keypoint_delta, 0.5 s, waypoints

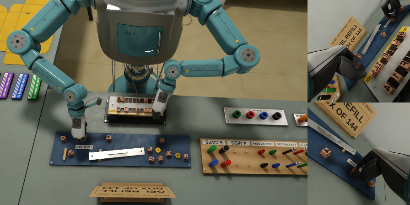R -214 980 321, 0 100 0, -4 0 -100, 6, tips 15 30 124, 16 59 125, 6 44 72. L 101 905 417, 0 100 -1, 27 0 96, 13, tips 15 -27 124, 15 -67 126, 7 -43 70. Base. Camera 1017, 9 89 46, 100 -10 0

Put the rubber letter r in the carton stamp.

R526426514499500494500500506t500509498i501493498m500500496 L522522445520499491476499512t500500500i500500500m500500503
